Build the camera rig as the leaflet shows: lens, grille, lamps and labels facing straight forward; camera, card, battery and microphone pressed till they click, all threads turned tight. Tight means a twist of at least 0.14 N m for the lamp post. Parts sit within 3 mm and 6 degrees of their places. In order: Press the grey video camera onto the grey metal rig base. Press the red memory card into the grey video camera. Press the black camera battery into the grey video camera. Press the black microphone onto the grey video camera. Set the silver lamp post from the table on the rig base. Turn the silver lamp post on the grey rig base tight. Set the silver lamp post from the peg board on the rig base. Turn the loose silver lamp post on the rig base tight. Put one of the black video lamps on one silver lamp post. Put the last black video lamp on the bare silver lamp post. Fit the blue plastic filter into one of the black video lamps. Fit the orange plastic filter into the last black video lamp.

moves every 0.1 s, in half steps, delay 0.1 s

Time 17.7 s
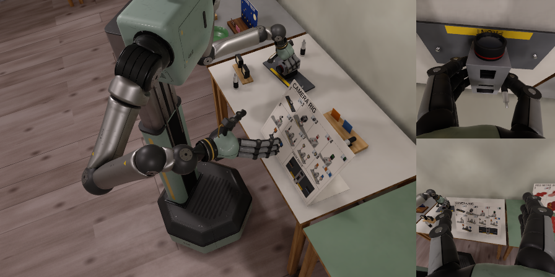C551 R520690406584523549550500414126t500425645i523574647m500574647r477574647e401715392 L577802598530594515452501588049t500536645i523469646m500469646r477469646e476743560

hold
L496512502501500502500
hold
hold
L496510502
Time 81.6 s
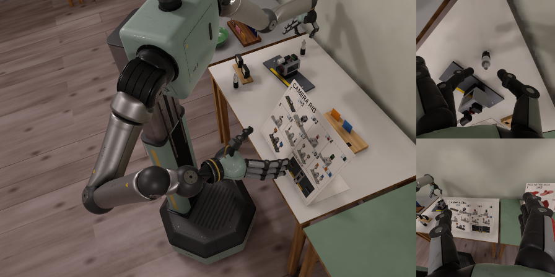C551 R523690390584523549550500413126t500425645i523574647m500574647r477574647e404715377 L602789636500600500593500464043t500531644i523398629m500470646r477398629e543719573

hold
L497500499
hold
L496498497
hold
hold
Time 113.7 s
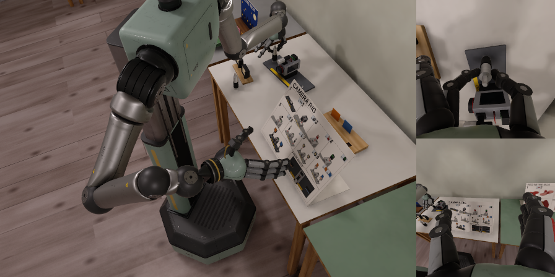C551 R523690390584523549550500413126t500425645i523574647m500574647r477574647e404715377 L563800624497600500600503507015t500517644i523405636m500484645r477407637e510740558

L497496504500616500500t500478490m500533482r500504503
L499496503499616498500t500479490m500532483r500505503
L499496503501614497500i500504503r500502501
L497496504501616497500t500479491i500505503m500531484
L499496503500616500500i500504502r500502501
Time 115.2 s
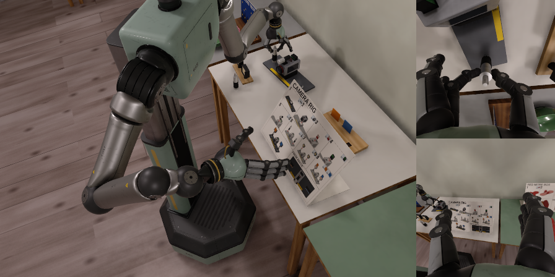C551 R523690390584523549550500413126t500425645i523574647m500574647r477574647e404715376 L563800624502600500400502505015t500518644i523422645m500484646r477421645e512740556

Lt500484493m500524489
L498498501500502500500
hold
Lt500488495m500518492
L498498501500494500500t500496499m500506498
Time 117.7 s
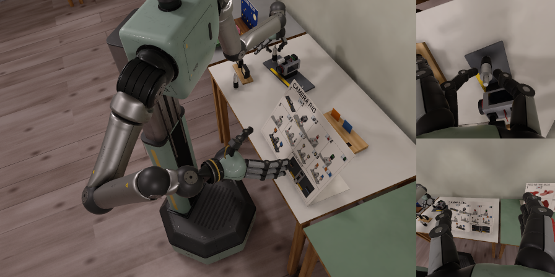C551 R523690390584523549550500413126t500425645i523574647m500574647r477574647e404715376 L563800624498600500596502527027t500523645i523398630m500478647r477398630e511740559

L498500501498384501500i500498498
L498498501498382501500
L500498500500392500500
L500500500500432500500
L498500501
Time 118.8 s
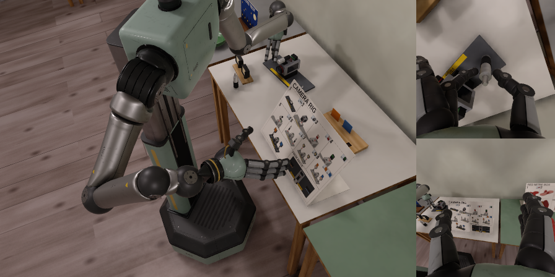C551 R523690390584523549550500413126t500425645i523574647m500574647r477574647e404715377 L564800624499600498535502594022t500521645i523399631m500481647r477398630e515737563

L498498501500532500500t500501500m500505500
L496500502499564498500t500494498i500499499m500510496
L496500502500594500500t500482492i500501501m500528486r500505504
L496498502500610500500t500471485i500504503m500542473r500506505
L498498501500612500500t500469483i500506505m500544470r500506505
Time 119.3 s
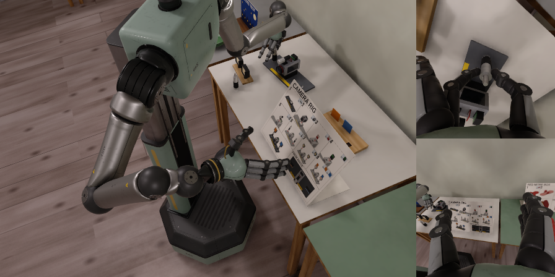C551 R523690389584523549550500413126t500425645i523574647m500574647r477574647e404715377 L563800624497600499581503559016t500518645i523401632m500485646r477400631e512739561

L498498501500612500500t500469483i500507505m500544470r500506505
L496496502500610500500i500506505r500507505
L496496502500612500500i500506504r500507505
L496496502499610498500i500506504r500507504
L496496502499612498500r500507504
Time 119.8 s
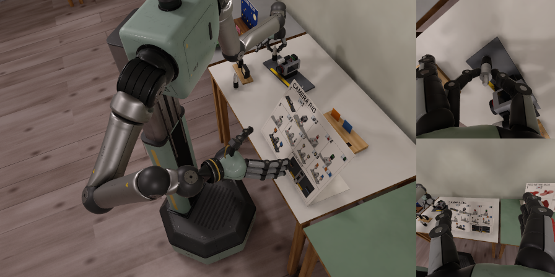C551 R523690390584523549550500413126t500425645i523574647m500574647r477574647e404715377 L563800624497600501590503457014t500518644i523410639m500485646r477410639e508741556

L498496501500610500500i500504502r500507504
L498496501500610500500r500507504
L496496502500612500500i500503501r500506503
L496496502500610500500i500504502
L496496502500610500500i500505502r500503501
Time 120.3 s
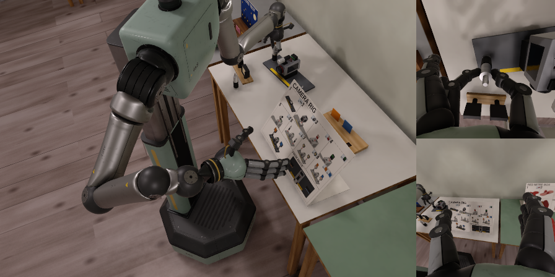C551 R523690390584523549550500413126t500425645i523574647m500574647r477574647e404715377 L563800624499600502517502402014t500518644i523415642m500485646r477419644e507742553

L496496502498614501500
L496496502498604501500i500504502r500502501
L496496502499576498500
L496496502499544498500
L496496502500528500500
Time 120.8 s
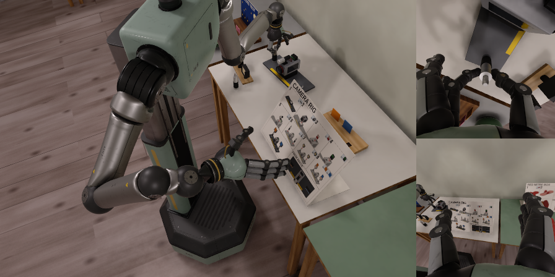C551 R523690390584523549550500413126t500425645i523574647m500574647r477574647e404715377 L563800624502600501427502431014t500517644i523421645m500485646r477422645e508741552

L498496501500526500500
L498496501498524501500
L496496502498524501500
L496496502500518500500
L496496502500512500500
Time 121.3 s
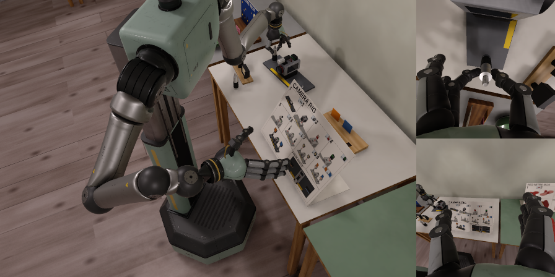C551 R523690390584523549550500413126t500425645i523574647m500574647r477574647e404715377 L563800624502600500413502451014t500517644i523422645m500485646r477423645e509741553

L496496502500510500500
L496496502500508500500
L498496501500508500500
L498496501500508500500
L496496502500508500500
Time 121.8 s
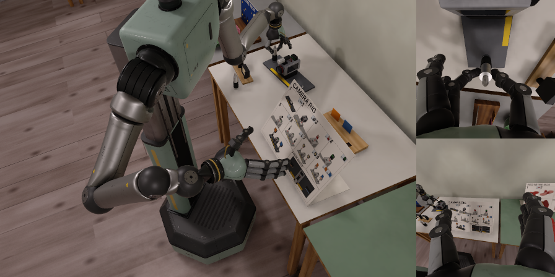C551 R523690390584523549550500413126t500425645i523574647m500574647r477574647e404715377 L563800624502600500408502460014t500517644i523422645m500485646r477423645e509741553

L496496502500508500500e507498510
L498496501500508500500e507496510
L496496502500508500500e503498505
L496496502500508500500e501500502
L498496501500510500500e503500501
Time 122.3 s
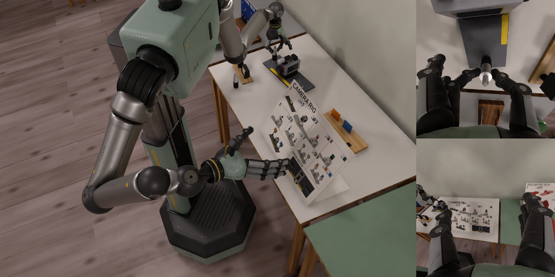C551 R523690390584523549550500413126t500425645i523574647m500574647r477574647e404715377 L563800624502600500405502468014t500517644i523422645m500485646r477423645e510741554

L498496501500516500500
L496496502500522500500
L496496502498526501500
L498496501499528503500
L498496501501528502500
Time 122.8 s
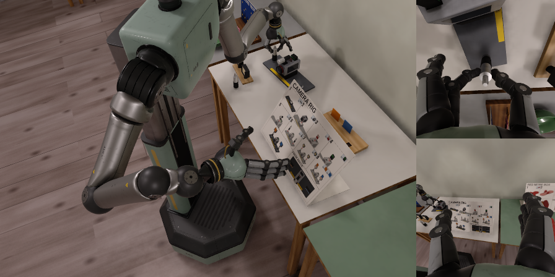C551 R523690390584523549550500413126t500425645i523574647m500574647r477574647e404715377 L563800624502600500401502484014t500517644i523422645m500485646r477423645e511740555

L496496502500528500500
L496496502500526500500
L498496501500526500500
L498496501500516500500
hold
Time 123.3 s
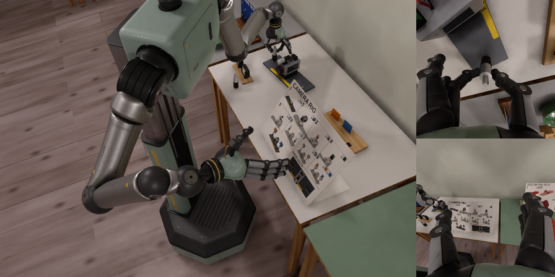C551 R523690390584523549550500413126t500425645i523574647m500574647r477574647e404715377 L563800624502600499401502511014t500517644i523422645m500485646r477423645e512740556

hold
L498496501500494500500t500484493m500525488
L498496501500488500500t500499500m500501500
L498496501500486500500t500501500m500499500
L498498501500486500500
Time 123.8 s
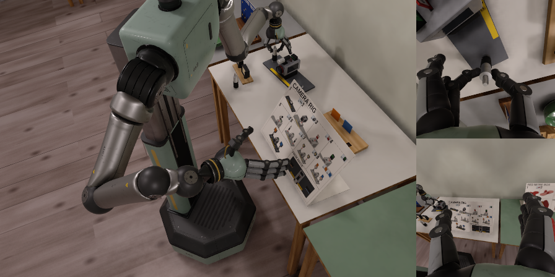C551 R523690390584523549550500413126t500425645i523574647m500574647r477574647e404715377 L563800624502600499400502506017t500519645i523422645m500483647r477423645e512740556

L498498501500484500500t500500499
L497500499500482500500t500501499m500500499
L497500499500478500500t500503499m500497499
L498498501500468500500t500504500
L498498501500438500500t500503500
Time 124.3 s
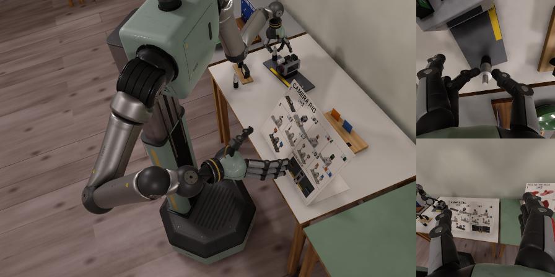C551 R523690390584523549550500413126t500425645i523574647m500574647r477574647e404715377 L563800624502600500401502488022t500521644i523422645m500481646r477423645e511740555

L498500501500406500500t500501500i500490495m500498500r500490495
L498500501500390500500t500500501i500486492m500498501r500484491
L498498501502388499500t500500501i500486492r500480488
L498498501502388499500i500487491r500487491
L498498501502396499500i500489491r500490492
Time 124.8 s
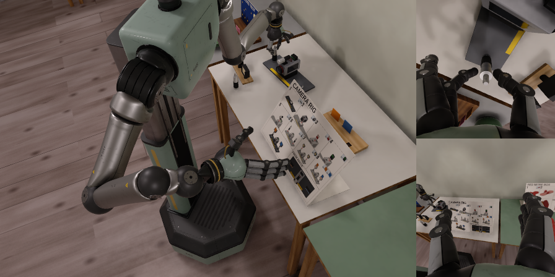C551 R523690390584523549550500413126t500425645i523574647m500574647r477574647e404715377 L563800624501600501450502413027t500523645i523408638m500478647r477405636e508742553

L498500501502434499500t500501500i500491493
L497500499500478500500r500498498
Lr500497498
hold
Lt500498500m500502500r500494494
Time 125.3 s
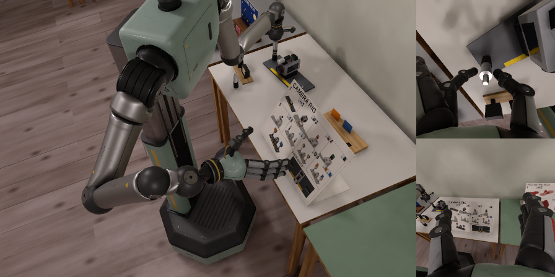C551 R523690390584523549550500413126t500425645i523574647m500574647r477574647e404715377 L563800624500600502489502401028t500524645i523398629m500478647r477403634e507742553

L500500500501508497500t500494500m500506500
L500502500501514497500t500491500m500509500
L500500500499520498500t500495500m500506500
L498500501500526500500t500500499m500502500
L498500501500528500500t500488495i500501501m500519492r500497497
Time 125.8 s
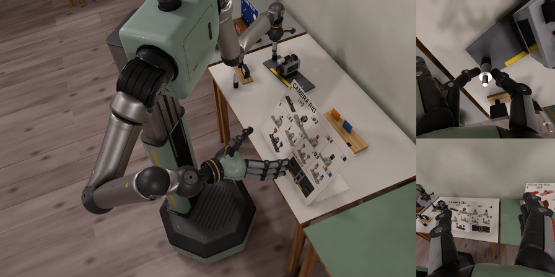C551 R523690389584523549550500413126t500425645i523574647m500574647r477574647e404715377 L564800624501600502474502403019t500519645i523398629m500483648r477402633e507742552

L496500502500528500500t500476489i500504504m500535480r500500499
L496498502500528500500t500474487i500507506m500537477r500504503
L496498502500526500500t500481492i500507506m500528485r500506505
L496498502500526500500t500483493i500507505m500526487r500505503
L496498502500528500500t500480491i500507505m500531483r500503502
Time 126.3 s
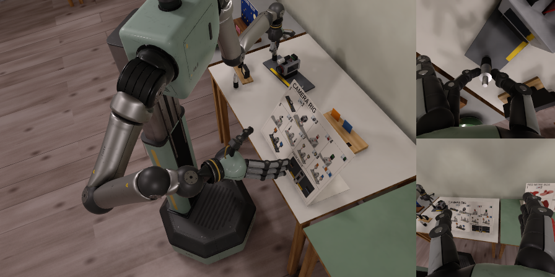C551 R523690389584523549550500413126t500425645i523574647m500574647r477574647e404715377 L564800624502600502452502412015t500518644i523404635m500485646r477409639e508742552

L496498502500528500500t500477489i500506504m500535480
L498498501500528500500t500474487i500507504m500539476r500505503
L499498503500528500500t500471484i500506504m500542471r500503502
L497498504500526500500t500470483i500506503m500544469
L497496504500520500500i500505503m500543470r500502501
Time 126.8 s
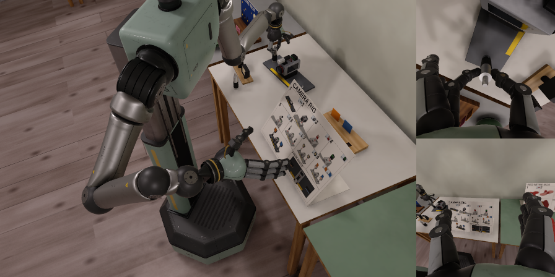C551 R523690389584523549550500413126t500425645i523574647m500574647r477574647e404715377 L564800624502600501430502429014t500517644i523414642m500485646r477413641e508741552

L499496503500514500500i500503501r500501500
L499496503500512500500i500503501r500501500
L498498501500496500500r500502501
Li500504502r500504502
hold
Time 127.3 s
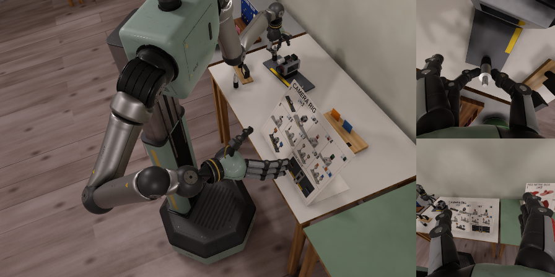C551 R523690390584523549550500413126t500425645i523574647m500574647r477574647e404715377 L564800624502600501427502431014t500517644i523420644m500485646r477417643e508741552

hold
Lr500503501
L498498501500506500500
L498498501500516500500
L498498501500522500500r500502501
L498498501500524500500
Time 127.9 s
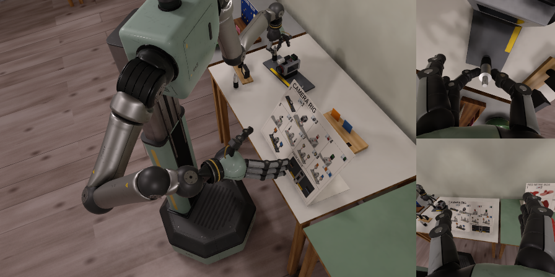C551 R523690390584523549550500413126t500425645i523574647m500574647r477574647e404715377 L563800624502600501423502437014t500517644i523422645m500485646r477421645e509741552

L498498501500518500500
L498498501500510500500
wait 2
Lt500481492m500529485
Lt500497499m500506498
Lt500501500m500500501
Lm500499500
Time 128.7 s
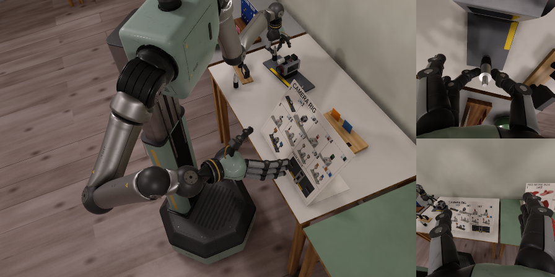C551 R523690390584523549550500413126t500425645i523574647m500574647r477574647e404715377 L563800624502600501417503445017t500519644i523422645m500483647r477423645e509741553

L498500501t500500499
Lt500500499m500500499
Lt500503499m500497499
Lt500509500i500489494m500491499r500489494
Lt500514501i500486492m500487500r500484491
Lt500511501i500486492m500490500r500484490
Lt500506501i500487491r500485490
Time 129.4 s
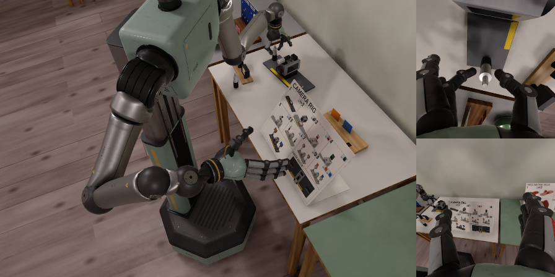C551 R523690390584523549550500413126t500425645i523574647m500574647r477574647e404715377 L563800624502600501416502445040t500530645i523410639m500472646r477409638e509741553

Li500488491r500489492
L498494501
L498480501r500497497
L498464501i500498498
L498450501r500499499
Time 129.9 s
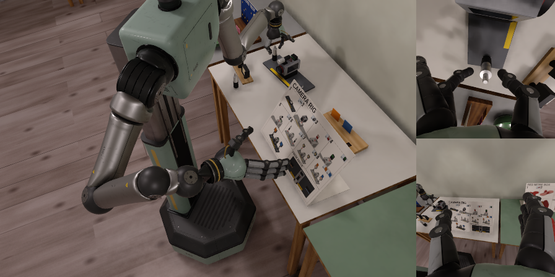C551 R523690390584523549550500413126t500425645i523574647m500574647r477574647e404715377 L564797624502600501416503445044t500532645i523399630m500470646r477399631e509741552

L493444499500494500500i500499499r500496497
L486450494502480499500
L476462487501466497500r500498498
L468474484502456495500
L465480484505450496500
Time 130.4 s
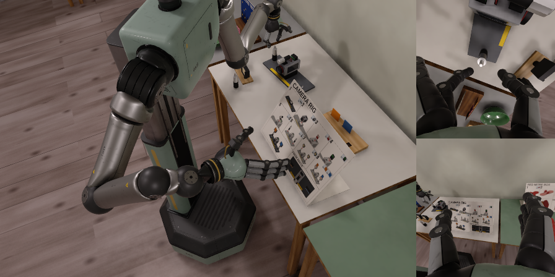C551 R523690390584523549550500413126t500425645i523574647m500574647r477574647e404715377 L559785622504600503431505427044t500532645i523397629m500470646r477397629e510742545

L465484484503448496500
L466490485498448496500
L467496487496446497500
L470500488494446501500
L469504491493446504500
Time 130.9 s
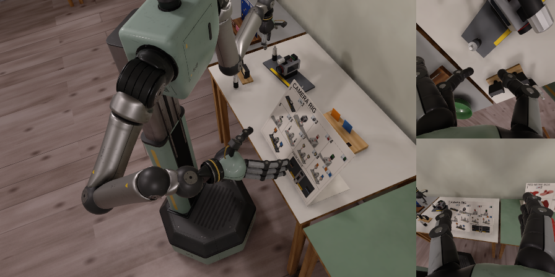C551 R523690389584523549550500413126t500425645i523574647m500574647r477574647e404715377 L551782617504600504475505403044t500532645i523397629m500470646r477397629e503744540

L471512494493448504500
L476522496495450503500
L484528499495454503500
L491526500496464502500
L498518501498480501500
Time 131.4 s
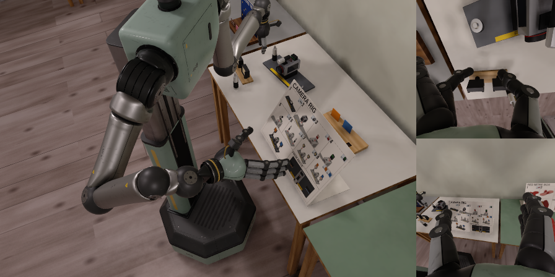C551 R523690389584523549550500413126t500425645i523574647m500574647r477574647e404715377 L545788616500600500519500402044t500532645i523397629m500470646r477397629e498744541

L498508501500490500500
hold
hold
hold
B502495504
B506484512
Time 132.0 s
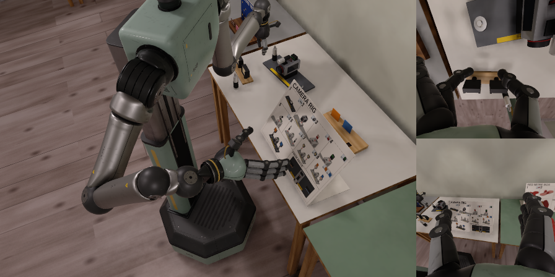C551 R524690390584523549550500413126t500425645i523574647m500574647r477574647e404715376 L545789616500600500524500403044t500532645i523397629m500470646r477397629e498744540

B510470523
B514459531
B518450538
L500496494 B521444542
B521443544
